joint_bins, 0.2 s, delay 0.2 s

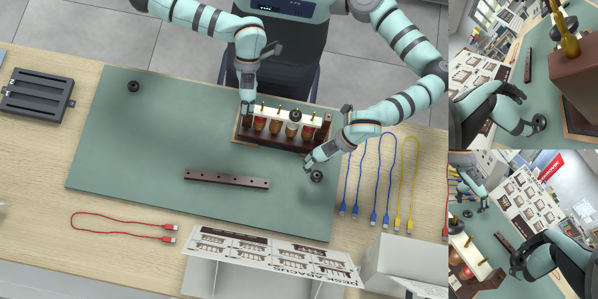R joints 134 57 -83 108 116 -95 104, 523 -42 1055, 0 -1 -100, 99 12 0, 26, tips 13 19 104, 18 58 105, 3 58 105. L joints 88 70 -54 97 118 -75 15, 595 172 936, 0 -1 -100, -60 80 0, 49, tips 12 -9 104, 18 -70 106, 3 -70 105. Torso joints 132. Base. Camera 1327 0 2583, -40 -5 -92, -18 98 3

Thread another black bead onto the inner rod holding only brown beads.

135 109 126 118 131 127 138 36 128 128 128 128 128 128 128 128 128 125 125 129 123 131 127 117 156 128 128 128 128 128 128 128 128 128 128 128 128 128
